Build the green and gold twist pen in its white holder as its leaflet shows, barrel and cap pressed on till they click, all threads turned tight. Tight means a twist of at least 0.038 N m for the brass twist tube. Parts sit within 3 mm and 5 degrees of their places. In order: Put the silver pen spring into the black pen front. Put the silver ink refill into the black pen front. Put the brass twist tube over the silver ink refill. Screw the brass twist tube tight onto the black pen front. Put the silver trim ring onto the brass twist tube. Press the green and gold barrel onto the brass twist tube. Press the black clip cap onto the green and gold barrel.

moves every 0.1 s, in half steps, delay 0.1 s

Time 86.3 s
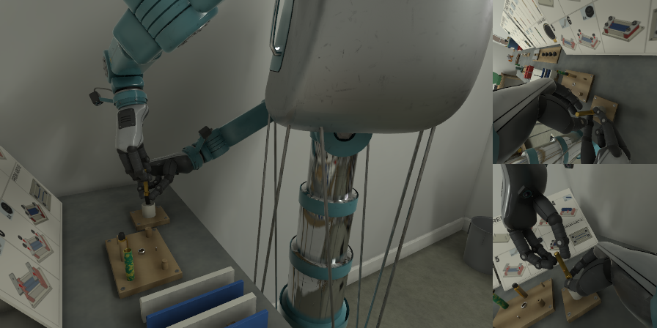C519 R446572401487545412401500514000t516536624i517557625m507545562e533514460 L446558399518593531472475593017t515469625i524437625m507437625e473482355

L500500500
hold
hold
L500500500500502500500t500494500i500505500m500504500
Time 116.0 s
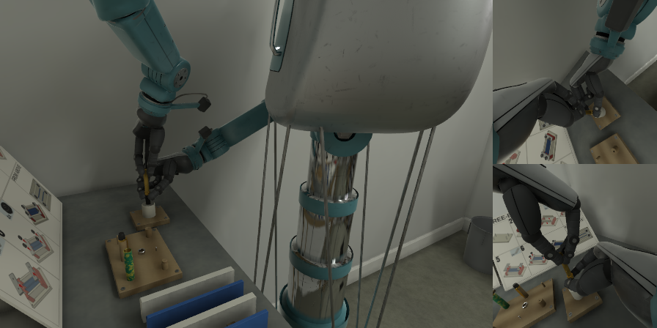C519 R446572400487545412401500514000t517536624i516556625m507545562e533514460 L446558399495594465560475424000t523453622i525444626m505452622e464468335

Rt500499500i500501500 L499502503500486500500t492514503i499494500m501486503
Rt500499500i500501500 L499502503500490500500t492516503i500492500m501485503
Rt500499499i500502499 Lt494515502i500493500m501486503
Rt500498500i499503500 Lt498508501i500496500m500493501
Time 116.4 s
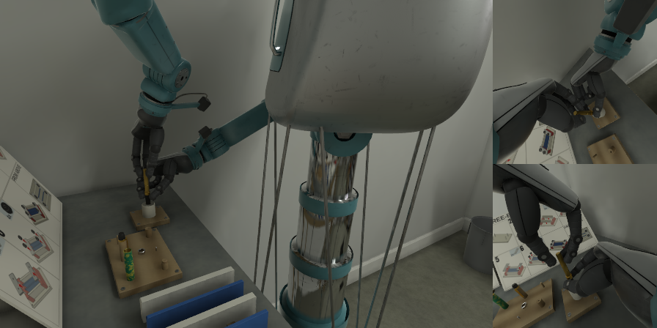C519 R446572401487545412401500514003t517533624i516559625m507545562e533514460 L446558400498593465566475429017t515469625i524437626m506437625e464469336

Rt500497500i499504500 L500492500503500501500t500502500m500498500
L499480498504500500500m500501500
R501496506m500500502 L498474496513502499500
R503492516t499499500i500501500 L499474494523506498500m500501500
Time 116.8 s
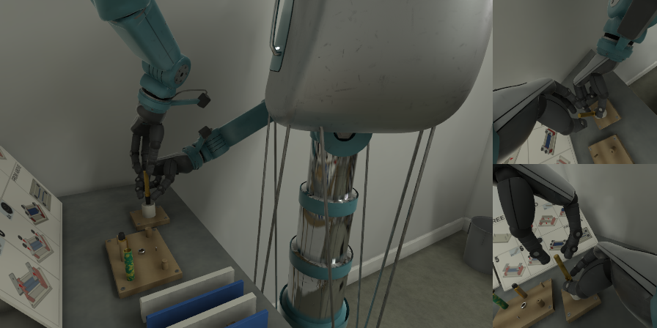C519 R446572402487545412401500514008t517531624i515562625m507545563e533514460 L446555400498595469565478428021t515471625i524435626m506435626e464468333

R505486529t499499500i500501500m500499507 L499476494531508496500
R506482537i500501500m500499504 L499478494535508495500
R506480537t499499500m499499507 L501482493533508496500e513496439
R505484531m499500505 L499484494528506498500
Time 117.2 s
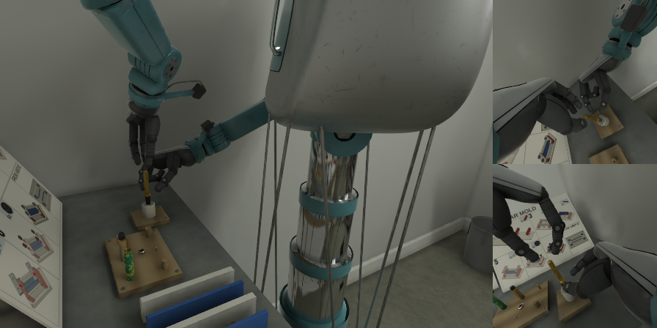C519 R447569407487546412401500514009t516530624i515564625m507544568e535514466 L446551399499599489561492421021t515471625i524435626m506435626e466467322

R503488521m500500505 L500490496519504498500
hold
L500500500
hold
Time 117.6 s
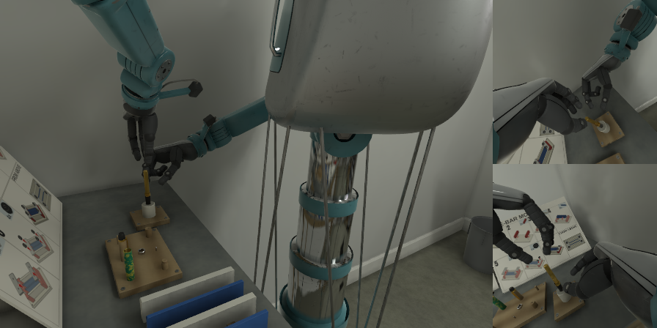C519 R448567411487546412401500514009t515530624i515564625m507543573e537514472 L446549399500600500559500419021t515471625i524435626m506435626e468467315

hold
hold
Lt500504501i500494502m500504497
Lt500517502i498481503m499515485
Lt500531500i495469500m499521468
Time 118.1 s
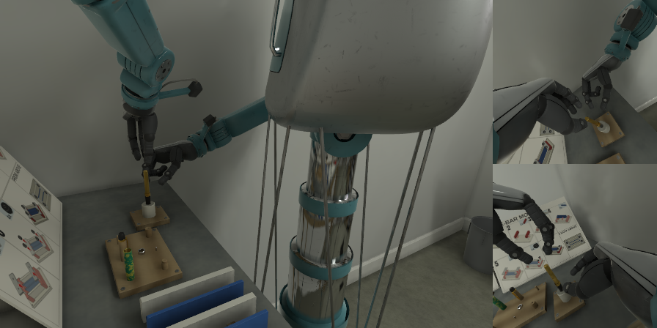C519 R448567411487545412401500514009t515530624i515564625m507543574e537514472 L446549399500600500559500419027t515476626i524427628m506442620e468467315

Lt500534498i495468497m499513461
Lt500525496i494478495m501505467
Lt500513497i495490497
Lm501500492
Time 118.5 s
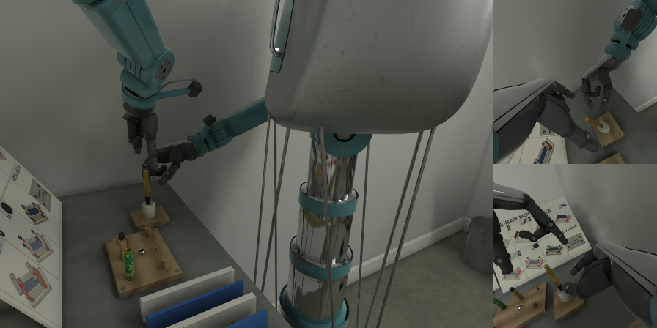C519 R448567411487545412401500514009t515530624i515564625m507543574e537514472 L446549399500600500559500419069t515510624i517396624m506456579e468467315

hold
Lm500500499
L501500497t500493501i500502501
L501504488t500487501i500508501
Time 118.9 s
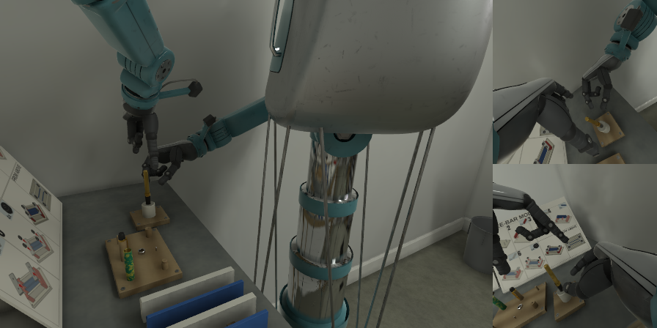C519 R448567411487545412401500514009t515530624i515564625m507543574e537514472 L446549399500600500559500419071t515512623i515395624m506456575e468467315

L503508474t500486500i500511501
L508514455t500488495i500512500
L511518438t500488488i500513491
L513522428t500489484i500513485
